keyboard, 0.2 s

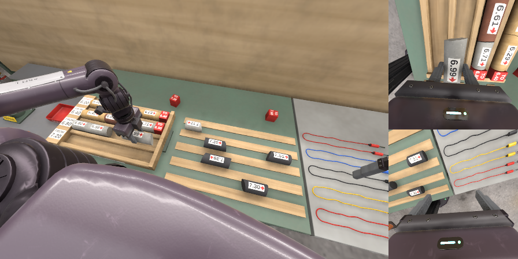R 486 395 88, 0 100 0, 90 0 -44, 110. L -240 540 321, 0 100 -1, 24 0 97, 47. Base. Head 26 57. Camera 652, 0 84 54, 100 0 0

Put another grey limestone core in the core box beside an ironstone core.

L> a41 w20 x17
